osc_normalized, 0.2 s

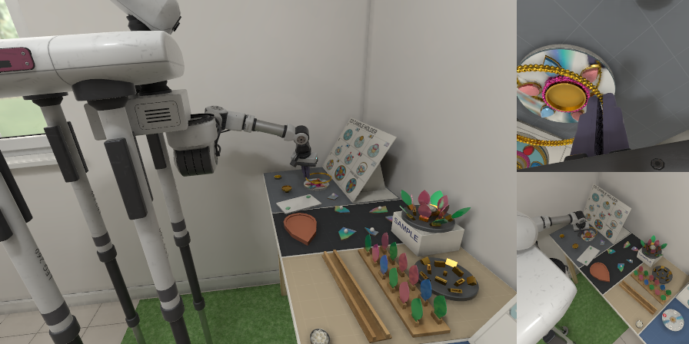R 698 362 55, 19 25 -95, -79 61 0, 3. Base. Camera 299 -702 546, 14 91 -38, 98 -19 -9

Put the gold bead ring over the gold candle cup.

[-0.013, 0.025, -0.033, 0.000, 0.000, -0.012, 1.00, 0.000, 0.000, 0.000]
